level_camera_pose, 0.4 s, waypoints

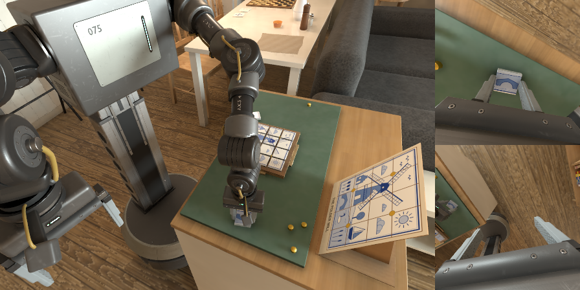R -239 371 168, 0 100 0, -66 0 -75, 110. L 33 690 389, 0 100 0, -98 0 22, 49. Base. Camera 724, -5 70 72, 100 7 0
R440593292500600500434500425110 L508673347500600500402500522049 B500500500

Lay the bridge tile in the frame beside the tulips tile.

L508668349500600500402500520038
